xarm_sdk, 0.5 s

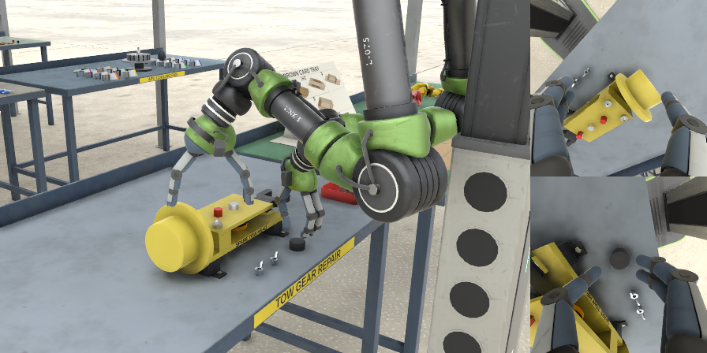R 289 -28 54, 0 0 -100, -97 26 0, 47, tips 0 -33 145, 12 32 147, -12 32 146. L 337 213 184, 1 0 -100, 71 70 1, 123, tips 0 71 145, 12 -70 146, -12 -69 146. Base. Camera -292 1001 565, 52 -79 -32, -84 -55 2
right.set_servo_cartesian([289.0, -27.9, 53.8, -179.9, 0.0, -105.2])
right.set_gripper_position(320)
right.move_thumb(0.0, -32.6, 145.2)
right.move_index(11.5, 31.9, 146.6)
right.move_middle(-11.5, 32.0, 146.5)
left.set_servo_cartesian([337.4, 212.8, 183.6, 179.7, 0.3, 134.8])
left.set_gripper_position(829)
left.move_thumb(0.0, 70.6, 145.2)
left.move_index(11.5, -69.5, 146.3)
left.move_middle(-11.5, -69.5, 146.1)
base.move(0.0, 0.0, 0.0)

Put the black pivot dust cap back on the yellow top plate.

right.set_servo_cartesian([289.6, -28.6, 23.0, -179.9, 0.0, -105.2])
right.set_gripper_position(324)
right.move_thumb(0.0, -32.8, 145.3)
right.move_index(11.5, 32.3, 146.7)
right.move_middle(-11.5, 32.5, 146.7)
left.set_servo_cartesian([337.3, 212.8, 183.7, 179.7, 0.3, 134.8])
left.set_gripper_position(512)
left.move_thumb(0.0, 46.3, 145.4)
left.move_index(11.5, -44.8, 146.4)
left.move_middle(-11.5, -43.7, 146.2)
base.move(0.1, 0.0, 0.0)
